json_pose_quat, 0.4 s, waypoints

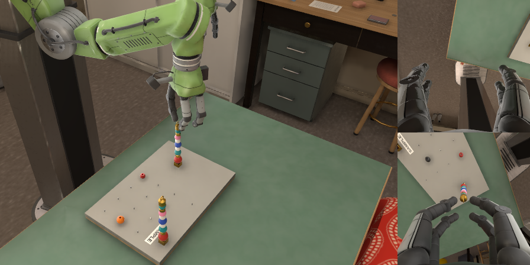R 437 -177 165, 0 0 -100, -73 68 0, 22, tips 18 -19 147, 18 19 146, -18 18 147, -18 -18 147. L 372 112 223, 0 0 -100, 0 -100 0, 126, tips 18 74 147, 18 -74 147, -18 -74 147, -18 74 147. Base. Camera 699 -861 726, -24 73 -63, 94 34 4
{"right": {"position": [0.437, -0.177, 0.165], "rotation": [0.000, 0.398, -0.918, -0.002], "gripper": 0.022, "thumb": [0.018, -0.019, 0.147], "index": [0.018, 0.019, 0.146], "middle": [-0.018, 0.018, 0.147], "ring": [-0.018, -0.018, 0.147]}, "left": {"position": [0.372, 0.112, 0.223], "rotation": [0.000, -1.000, 0.000, 0.001], "gripper": 0.126, "thumb": [0.018, 0.074, 0.147], "index": [0.018, -0.074, 0.147], "middle": [-0.018, -0.074, 0.147], "ring": [-0.018, 0.074, 0.147]}, "base": [0.000, 0.000, 0.000]}

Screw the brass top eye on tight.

{"right": {"rotation": [0.000, 0.395, -0.919, -0.002], "gripper": 0.011, "thumb": [0.018, -0.013, 0.147], "index": [0.018, 0.015, 0.146], "middle": [-0.018, 0.013, 0.147], "ring": [-0.018, -0.013, 0.147]}}
